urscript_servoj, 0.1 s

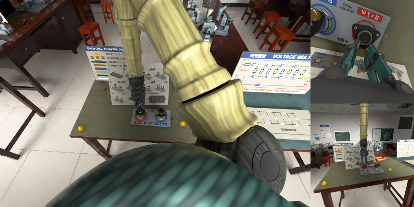R joints 123 6 -6 118 17 -5 17, 597 -301 84, 0 0 -100, 66 75 0, 24. Torso joints 808. Base. Head -38 54. Camera 108 -46 833, 47 -36 -81, -62 -79 0
servoj([2.1423, 0.1017, -0.0968, 2.0569, 0.2936, -0.0901, 0.2922])
rq_move(201)
set_torso([0.808])
set_base([0.000, 0.000, 0.0000])
set_head([-0.6632, 0.9365])

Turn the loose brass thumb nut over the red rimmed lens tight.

servoj([2.1485, 0.0970, -0.0788, 2.0999, 0.3015, -0.0518, 0.2983])
rq_move(203)
set_base([0.000, 0.000, 0.0005])
